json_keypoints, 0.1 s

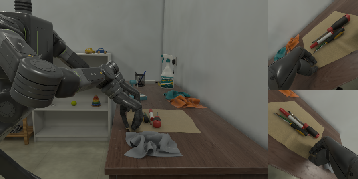R 458 -161 816, 2 0 -100, 100 -1 2, 6, tips 15 32 125, 21 53 126, 4 54 126, -13 57 121, -28 55 110. L 466 71 816, 2 0 -100, -100 1 -2, 7, tips 15 -33 125, 21 -55 126, 4 -55 125, -12 -54 122, -28 -56 109. Base. Camera 429 -964 1108, 5 98 -18, 100 -4 1
{"right": {"points": [455.3, -161.0, 935.7, 445.0, -161.4, 815.4, 471.2, -161.6, 816.0], "thumb": [14.6, 32.0, 124.8], "index": [21.3, 52.5, 126.2], "middle": [4.1, 53.8, 125.6], "ring": [-12.7, 56.8, 121.4], "little": [-28.0, 54.8, 109.6]}, "left": {"points": [463.6, 71.5, 935.5, 452.7, 71.6, 815.2, 479.7, 71.2, 815.8], "thumb": [14.7, -33.2, 124.6], "index": [21.2, -55.4, 125.5], "middle": [4.2, -55.0, 125.4], "ring": [-12.5, -54.4, 121.7], "little": [-27.9, -56.1, 109.3]}, "base": [0.0, 0.0, 0.000]}

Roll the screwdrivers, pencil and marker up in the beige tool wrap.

{"right": {"points": [456.9, -161.8, 933.1, 449.9, -162.4, 812.9, 469.9, -162.6, 813.4], "thumb": [14.7, 39.0, 124.8], "index": [21.4, 46.5, 125.2], "middle": [4.1, 47.8, 125.6], "ring": [-12.7, 51.8, 121.4], "little": [-28.0, 48.8, 109.6]}, "left": {"points": [464.9, 72.4, 932.9, 457.6, 72.5, 812.7, 477.6, 72.2, 813.2], "thumb": [14.7, -39.2, 124.6], "index": [21.2, -50.4, 125.5], "middle": [4.2, -50.0, 125.4], "ring": [-12.5, -49.4, 121.7], "little": [-27.9, -51.1, 109.3]}, "base": [0.1, 0.0, 0.000]}
